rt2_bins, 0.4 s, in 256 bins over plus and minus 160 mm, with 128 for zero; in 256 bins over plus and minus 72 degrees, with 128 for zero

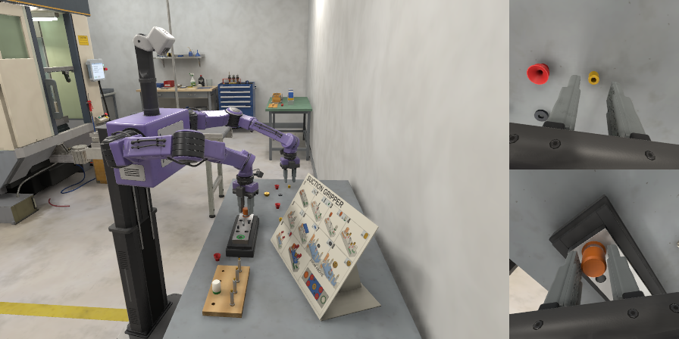R 430 4 85, 0 0 -100, 97 -25 0, 33. L 526 469 47, 0 0 -100, 90 43 0, 34. Base. Camera 803 -1137 689, -26 90 -34, 96 27 -2

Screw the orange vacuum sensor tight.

0 128 128 128 128 128 127 218 128 128 128 128 128 128 163 128 128 128
